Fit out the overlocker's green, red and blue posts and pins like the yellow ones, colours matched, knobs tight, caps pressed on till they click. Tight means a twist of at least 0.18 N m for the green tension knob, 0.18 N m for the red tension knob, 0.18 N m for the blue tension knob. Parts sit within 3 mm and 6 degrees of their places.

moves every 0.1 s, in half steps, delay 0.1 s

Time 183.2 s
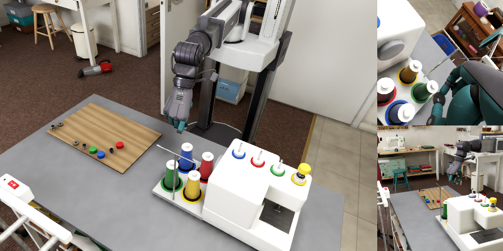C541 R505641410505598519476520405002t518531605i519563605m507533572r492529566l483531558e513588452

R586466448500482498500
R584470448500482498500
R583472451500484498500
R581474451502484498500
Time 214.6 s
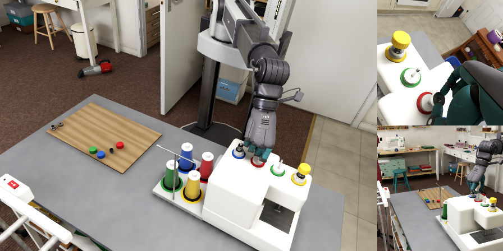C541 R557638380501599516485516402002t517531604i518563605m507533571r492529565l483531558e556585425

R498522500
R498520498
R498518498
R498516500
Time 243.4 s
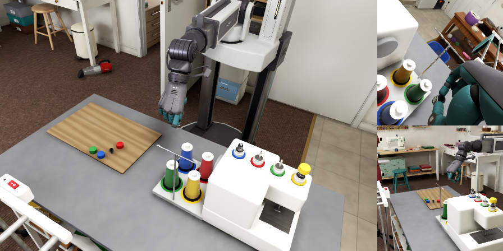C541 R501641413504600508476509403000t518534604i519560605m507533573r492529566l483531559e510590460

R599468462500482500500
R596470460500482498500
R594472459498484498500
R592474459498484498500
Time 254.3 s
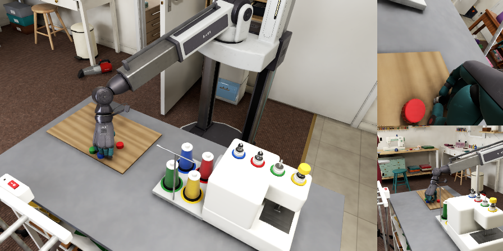C541 R434698432498599513512513402001t517532604i519560605m507536587r491531579l482533570e446637467

R498494498t501503498i501496498m500498496
R498488498m500498496r500499496l501499496
R500484500m500498496r500499496l501499496
R500480500t500502499m500498496r500499496
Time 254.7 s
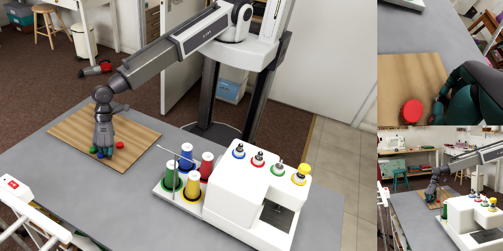C541 R434696432498599513512513402000t518533604i519560604m507534582r491530574l482531565e446635467

R500476500m500499496r500499496l501500497
R500478500r500499496
R498486500
Rt499501499m500500497r500500497
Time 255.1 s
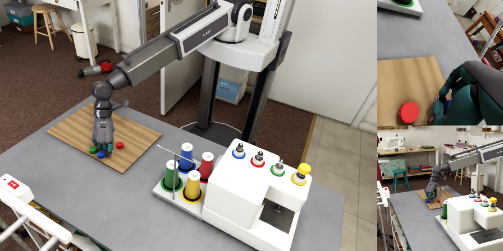C541 R434692432498599513512513402000t518534604i519560605m507533578r492529570l483531562e446632467

hold
R500500500
R502496500i501495497r500500497l501500500
R513478494t500502498m500500499l501500499
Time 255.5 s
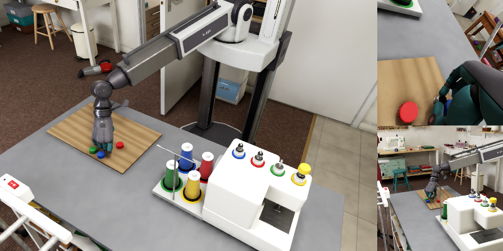C541 R434691432498599513512513402000t518534604i519560604m507533575r492529569l483531561e446631467

R528458487m500500498r500500497
R551444477r500500497l501500499
R568438469500502498500r500500497
R581438465498502498500m500500499
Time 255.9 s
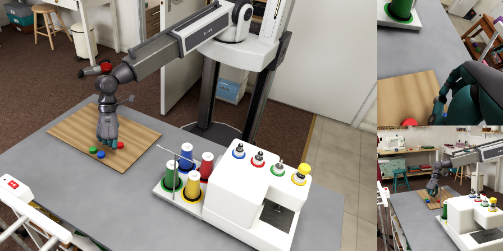C541 R444681427498599513512513402000t518534604i519560604m507533574r492529567l483531559e455622464

R585442464
R585444462
R584446460498500498500
R587448462
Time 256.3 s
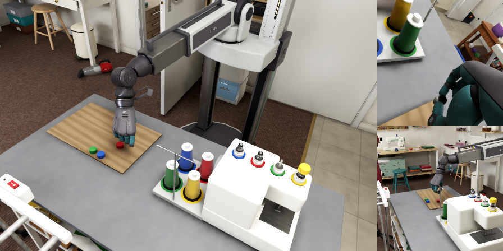C541 R462668419498599512511512401000t518534604i519560604m507533573r492529567l483531559e472611459

R587450462
R587450462
R586450460498500498500
R588450460497500496500
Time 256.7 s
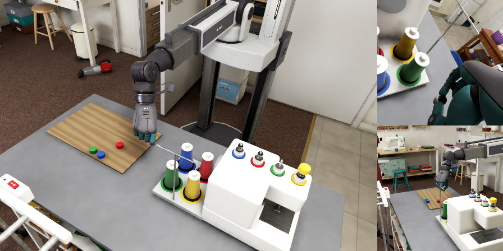C541 R481658411498599511511512401000t518534604i519560604m507533573r492529567l483531559e488602453

R589452462
R587452462
R587450462498502498500
R587450462
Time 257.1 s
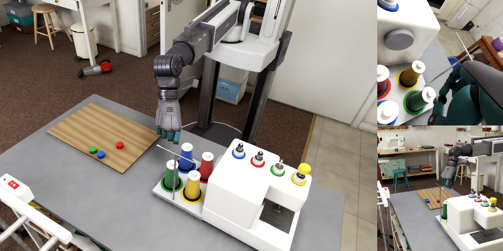C541 R498649404499599511511511401000t518534604i519560604m507533573r492529567l483531559e500596449

R587450462498500498500
R587452462
R588450460498500498500
R588452460
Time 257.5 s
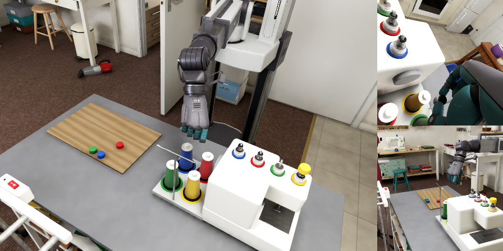C541 R519637394499600510510510401000t518534604i519560604m507533573r492529567l483531559e520585441

R589454462
R589456462498500498500
R590456459
R590460459
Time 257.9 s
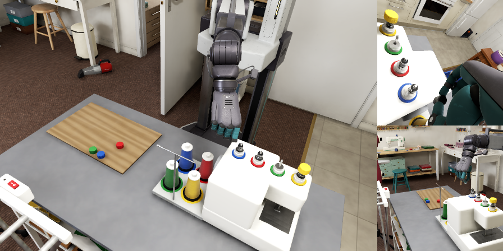C541 R536628387499600509510509401000t518534604i519560604m507533573r492529567l483531559e532579435

R590466459497500496500
R594478459
R594490459
R586512460
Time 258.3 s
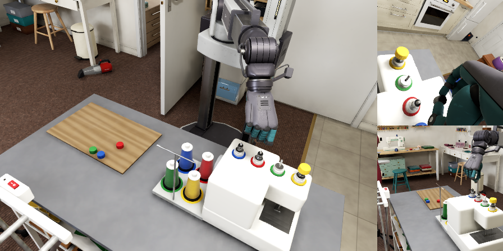C541 R557622378500600508510508401000t518534604i519560604m507533573r492529567l483531559e548574427

R573532466498502498500
R549544479t501502499r500501498
R523544490
R506528497
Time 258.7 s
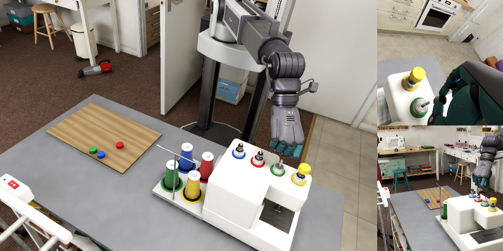C541 R571630372501600507509507401000t518534604i519560604m507533573r492529566l483531559e562580421

hold
hold
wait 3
R496498499
hold
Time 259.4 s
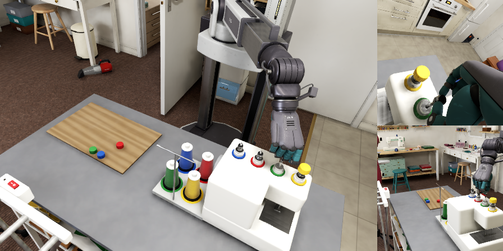C541 R571632372501600507509507401000t519534604i519560604m507533573r492530566l483531559e562581421

hold
hold
R496504503
R498508502
R498512500
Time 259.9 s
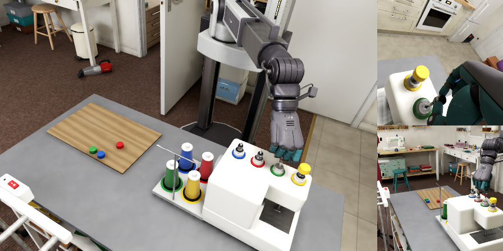C541 R571632372501600507509507401000t519534604i519560604m507533573r492530566l483531559e562582421

R498512500
R496512501
R498512500
R498508500
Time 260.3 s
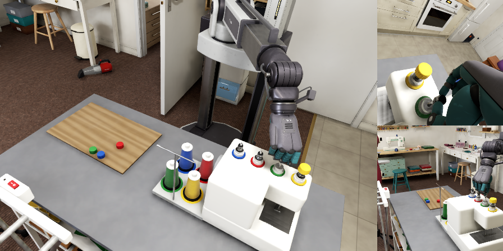C541 R571635372501600507509507401000t519534604i519560604m507533573r492530566l483531559e562584421

hold
hold
R498508498
R498516498
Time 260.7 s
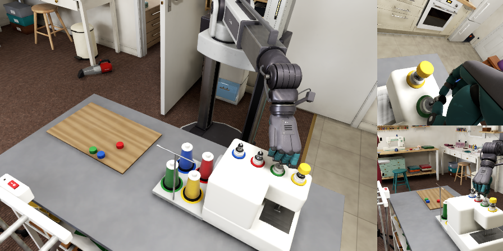C541 R571636372501600507509507401000t519534604i519560604m507533573r492530566l483531559e562585421

R498518500
R498516500
R498514500
R496512501
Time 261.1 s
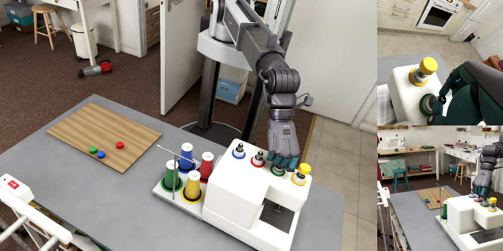C541 R571640372501600507509507401000t519534604i519560604m507533573r492530566l483531559e562588421

hold
hold
hold
R498500500500498500500t500501499i500497499r500500499
Rt499500500i500500499r500500499l500500499
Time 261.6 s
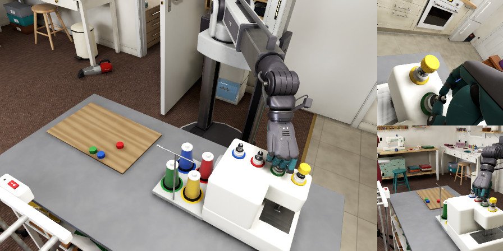C541 R571640372501600507509507401000t519534604i519560604m507533573r492530566l483531559e562589421

Rt500499500i500501500r499500500l499500500
R498496498r499500500l500500501
R498478498500502500500t500498500i500501500r500500501l501500501
R496456501t500498500r501500500l501500500
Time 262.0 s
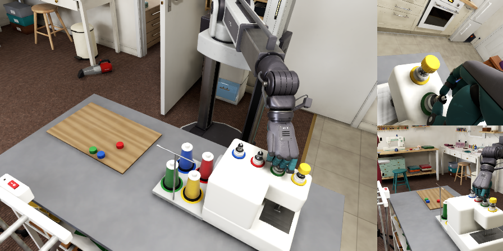C541 R571640372501600507510507401000t519533604i519562605m507533573r492529566l482531559e562587421

R496444503t500494500i500505501m500500501l501500501
R498438500t500493500i499507501m500501507r499500504l500500504
R498442498t499495500m500502508r499499506l500499506
R498452498i499503500m500503509r499499506l499501508
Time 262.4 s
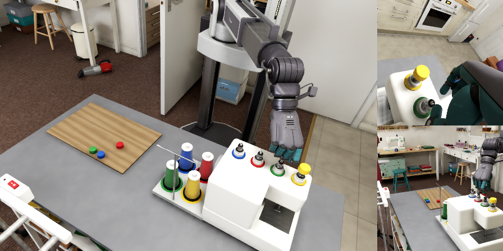C541 R571628372501600507509507401009t519526604i518568605m507533577r492529569l483531561e562577421

R498472500t499500500m499502507r500500505
R498490500m499501505l500502505
Rr500501502
Rm500501502
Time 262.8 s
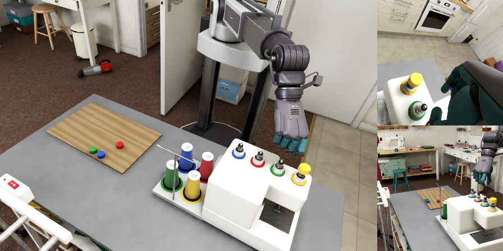C541 R571623372501600507509507401012t518526604i518569605m506536586r492530576l482532569e562574421

Rr499501501l500501502
Rt500498503i499504505m500502504
Rt502489511i500515512m499510518
Rt500477516i502526514m498536533
Rt498471513i505527508m500557531r500501500
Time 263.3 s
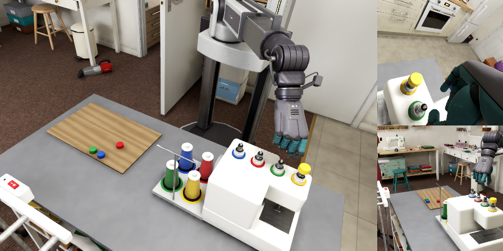C541 R571623372501600507509507401036t519515615i518584618m505548606r491530577l481532570e562574421

Rt497476507i505519502m500551518r500501501
Rt498486502i504509499m502533504
Rt499493500m501517499
hold
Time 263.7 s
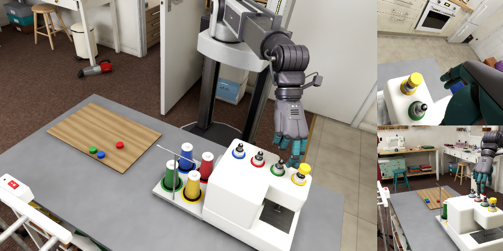C541 R571623372501600507509507401093t516492622i523603619m505599623r491531578l481533570e562574421

R494498501t499502500i501499501m501498500
R473490509500502500500t499506500i501496501m501492500
R450486517500506500500t500510500i500493502m500489500
R424498528500508500500t500511500i500491503m500489500
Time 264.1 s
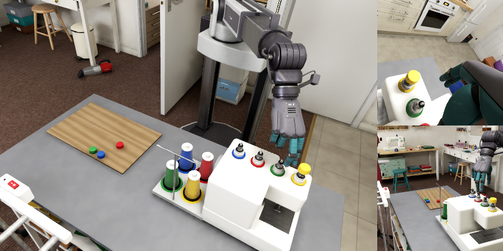C541 R566622374501600507507507401087t515496622i524599620m507596623r491531578l482533570e559573423

R403514536498510500500t500511500m500489500
R395526539498510500500t500511500i500494501m500489500
R395532537498510500500t500510500i500493501m500489500
R395536537500512502500t500508500i500491501m500495500
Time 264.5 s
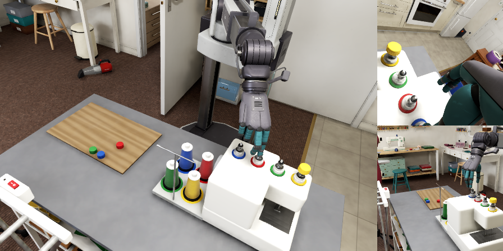C541 R545626382502600505500505400062t515509622i524590622m506582623r491531578l482533570e543577431

R395536537500512502500t500506500i500492501m500496500
R397536537498510502500t500505500i500494500m500498500
R397540537498510500500t500501500
R399540537498512500500i500498500
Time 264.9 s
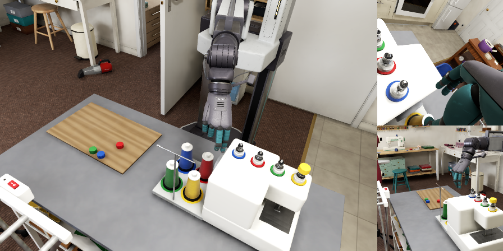C541 R526633389501600504493505400050t515516622i524582623m506579623r491531578l482533570e531583438

R397540537500512502500t499500500i500496500
R397540539500510502500t500499500i500498500m500498500r500500499
R397540537498510502500t500505499i500497500m500496499r500499497l501499498
R397540537498512502500t500501500i500499500m500501500r500500499l501500501
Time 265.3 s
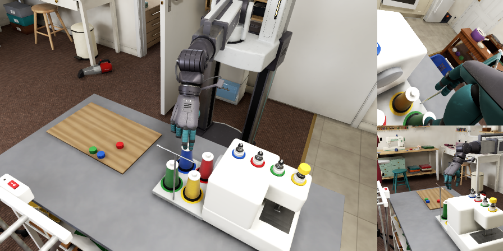C541 R503643397501600503485503401047t515516622i524579623m506577623r491531578l482532570e511592447

R397538537498512502500t500503500i500498500m500499500l501500501
R399540539500512500500t500499500i500500499m500502500r500500501
R399540539500510502500i500501500m500501500
R399540537498510502500i500501500
